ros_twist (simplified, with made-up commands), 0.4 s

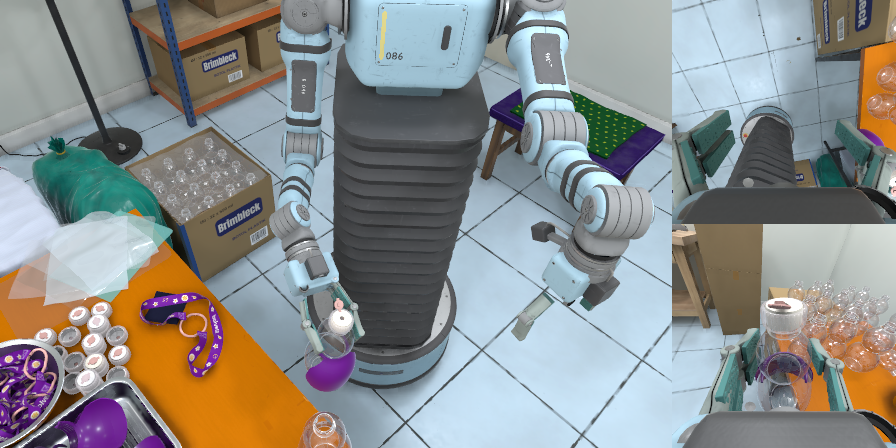R 543 -132 180, 85 41 -32, 48 -86 16, 61. L 555 194 285, 0 -3 -100, 54 -84 3, 120. Camera 988 -116 943, -68 -3 -73, -5 100 1

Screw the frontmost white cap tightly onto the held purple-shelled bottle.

right_twist: {linear: {x: 0.030, y: 0.195, z: -0.008}, angular: {x: -0.08, y: 0.06, z: 0.71}}
right_gripper: {position: 0.051}
left_twist: {linear: {x: 0.015, y: -0.141, z: -0.013}, angular: {x: -0.26, y: -0.04, z: 0.65}}
left_gripper: {position: 0.104}
